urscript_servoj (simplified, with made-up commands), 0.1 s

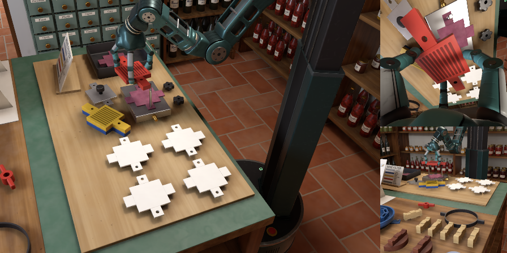R joints -21 29 104 -29 -102 -148, 529 113 179, 0 -1 -100, -90 44 0, 95, tips 0 -60 153, 44 26 152, -49 28 152. Torso joints 742. Base. Camera 363 1169 856, -3 -76 -65, -100 -1 6
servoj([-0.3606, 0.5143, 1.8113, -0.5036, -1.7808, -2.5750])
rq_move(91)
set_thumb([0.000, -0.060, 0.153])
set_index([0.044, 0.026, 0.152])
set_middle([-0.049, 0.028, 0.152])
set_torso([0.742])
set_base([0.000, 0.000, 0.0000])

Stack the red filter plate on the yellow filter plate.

servoj([-0.3818, 0.5780, 1.6313, -0.4205, -1.6274, -2.6098])
rq_move(117)
set_thumb([0.000, -0.047, 0.153])
set_index([0.027, 0.015, 0.149])
set_middle([-0.026, 0.015, 0.149])
set_base([0.000, 0.000, 0.0006])
